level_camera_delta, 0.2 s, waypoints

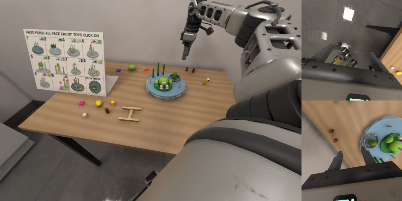R 200 266 609, -1 100 -1, -45 -1 -89, 56. L -456 270 -16, 0 100 0, 10 0 99, 110. Base. Head -40 47. Camera 403, 0 73 69, 100 0 0

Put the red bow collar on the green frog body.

R497499500500500500500 L499501499500500500500 B517501552 E500500
